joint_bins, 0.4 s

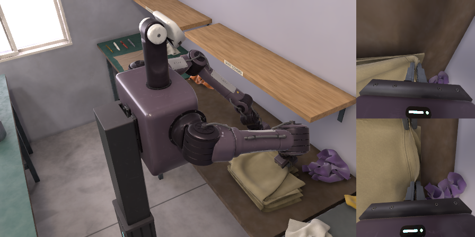R joints 79 15 -123 66 -29 -10 49, 621 -52 60, 41 19 -89, 90 6 43, 4. L joints 79 22 -123 72 -27 -13 51, 612 92 61, 43 -19 -88, 90 5 42, 6. Torso joints 834. Base. Camera -269 -855 1176, 33 73 -59, 89 -45 -7

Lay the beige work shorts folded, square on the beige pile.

125 127 127 125 134 122 127 43 125 127 127 124 136 124 125 26 128 128 128 128
